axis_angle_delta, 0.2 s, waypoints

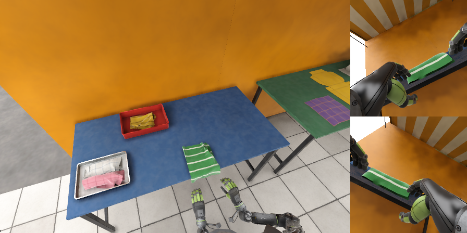R 441 -86 729, 93 21 -30, 31 -1 95, 60, tips 15 10 124, 21 85 126, 4 85 125, -13 85 122, -28 87 109. L 440 93 731, 92 -24 -29, -30 -1 -95, 52, tips 15 -13 124, 21 -80 125, 4 -80 125, -13 -81 122, -28 -83 109. Base. Camera 144 341 1909, 64 -20 -74, -32 -95 -2

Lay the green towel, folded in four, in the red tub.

right position: 0.1 0.0 -0.2; rotation: -0.04 -1.00 -0.05 6.6; gripper: 5.2; thumb: 0.0 0.9 -0.1; index: 0.0 -0.5 0.0; middle: 0.0 -0.4 0.0; ring: 0.0 -0.1 0.0; little: 0.0 -0.1 0.0
left position: 0.1 -0.1 -0.2; rotation: -0.02 -1.00 0.00 6.3; gripper: 5.2; thumb: 0.0 0.0 0.0; index: 0.0 0.0 0.0; ring: 0.0 0.0 0.0; little: 0.0 0.0 0.0
base: 0.0 0.0 0.0
